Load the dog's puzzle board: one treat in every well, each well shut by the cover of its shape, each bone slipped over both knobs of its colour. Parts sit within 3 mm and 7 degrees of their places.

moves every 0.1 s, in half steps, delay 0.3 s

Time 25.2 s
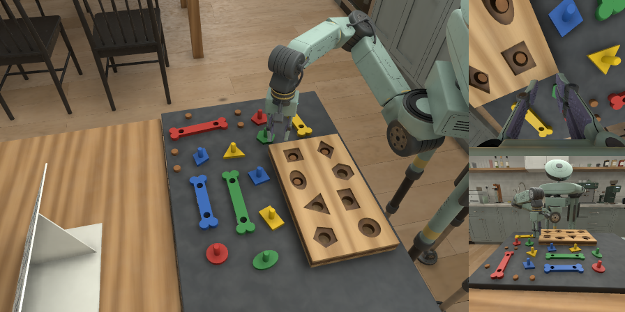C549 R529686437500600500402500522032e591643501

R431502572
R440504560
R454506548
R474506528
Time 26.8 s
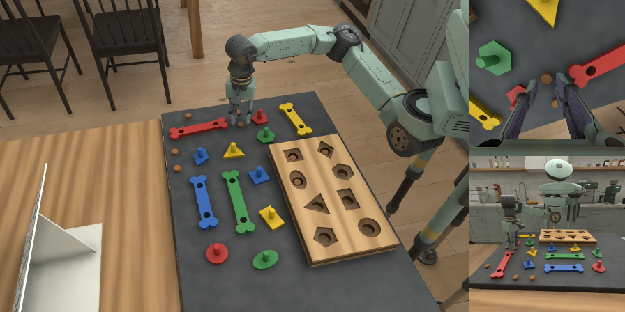C549 R504697464500600500402500522032e584652502

R500500500500500500486
hold
hold
hold
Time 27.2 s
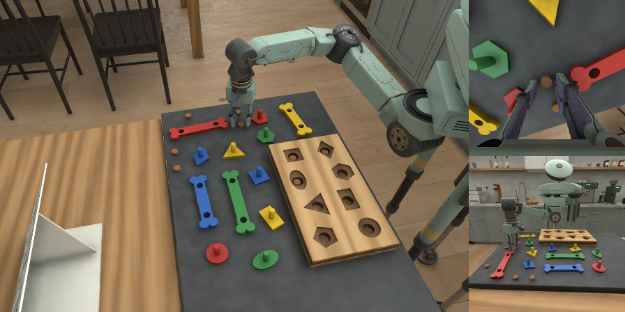C549 R504699464500600500402500522032e584653502

hold
hold
R501494498
R503472497
R510448492
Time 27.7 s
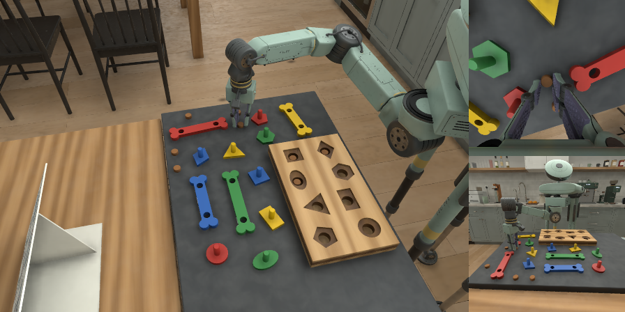C549 R504699464500600500402500522021e584653502

R534438474
R558444454
R574466439
R584486434
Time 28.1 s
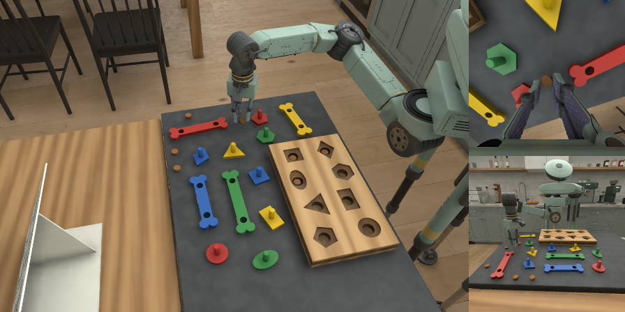C549 R506691462500600500402500522021e584651501

R586496434
R587500430
R589502431
R587502432
